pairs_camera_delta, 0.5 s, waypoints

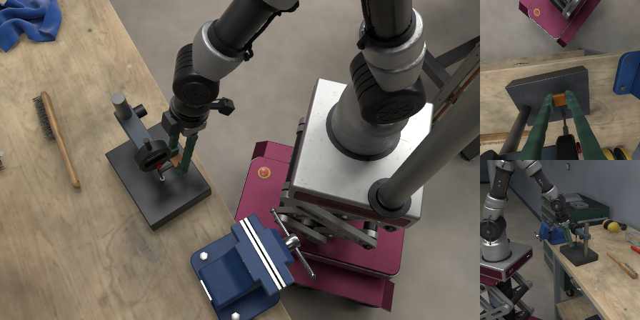R -129 2 893, -24 53 82, 57 76 -32, 20. Camera 907, 1 -40 -92

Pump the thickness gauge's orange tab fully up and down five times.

position x=+1 y=-6 z=-19 rotation rx=-0.1 ry=+0.1 rz=-0.1 grip=-10
